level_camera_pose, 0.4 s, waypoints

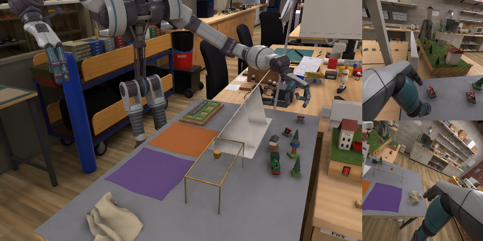R -432 252 926, 0 100 0, 59 0 -80, 119, tips 21 -14 152, 30 130 154, 6 130 155. L 586 573 1347, -22 82 -53, -93 -1 37, 37, tips 22 -18 153, 21 -97 154, 8 -54 93. Base. Camera 1506, -1 44 90, 100 3 0
R392563481500600500559500420119t500500500i500500500m500500500 L647643587478582447407499537037t500500500i500500500m500500500 B500500500

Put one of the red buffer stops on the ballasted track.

L650649576479582447407500536037i500499500 B499499500
